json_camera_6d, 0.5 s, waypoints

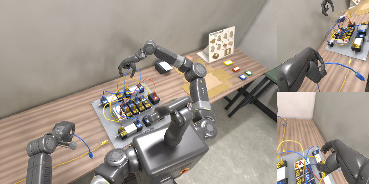R -73 -107 1016, -17 83 53, -97 -24 8, 45, tips 15 16 124, 23 76 125, 7 77 125, -9 41 66, -21 39 60. L -324 211 810, 0 52 85, -8 85 -52, 0, tips 17 -38 107, 19 -52 108, 7 -45 63, -10 -43 56, -22 -42 51. Base. Camera 1863, 10 -64 -76
{"right": {"position": [-0.073, -0.107, 1.016], "rotation": [-0.193, 0.500, -0.844, -0.967, -0.243, 0.077], "gripper": 0.045, "thumb": [0.015, 0.016, 0.124], "index": [0.023, 0.076, 0.125], "middle": [0.007, 0.077, 0.125], "ring": [-0.009, 0.041, 0.066], "little": [-0.021, 0.039, 0.060]}, "left": {"position": [-0.324, 0.211, 0.810], "rotation": [0.997, 0.068, -0.039, -0.078, 0.851, -0.519], "gripper": 0.000, "thumb": [0.017, -0.038, 0.107], "index": [0.019, -0.052, 0.108], "middle": [0.007, -0.045, 0.063], "ring": [-0.010, -0.043, 0.056], "little": [-0.022, -0.042, 0.051]}, "base": [0.000, 0.000, 0.000]}

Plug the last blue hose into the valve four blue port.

{"right": {"position": [-0.073, -0.107, 1.017], "rotation": [-0.193, 0.500, -0.844, -0.967, -0.243, 0.077], "gripper": 0.045, "thumb": [0.015, 0.016, 0.124], "index": [0.023, 0.076, 0.125], "middle": [0.007, 0.077, 0.125], "ring": [-0.009, 0.041, 0.066], "little": [-0.022, 0.040, 0.059]}, "left": {"position": [-0.238, 0.048, 0.735], "rotation": [0.892, 0.331, -0.307, -0.414, 0.872, -0.262], "gripper": 0.000, "thumb": [0.018, -0.047, 0.102], "index": [0.020, -0.044, 0.103], "middle": [0.007, -0.044, 0.063], "ring": [-0.011, -0.042, 0.056], "little": [-0.021, -0.041, 0.052]}, "base": [0.000, 0.000, 0.000]}
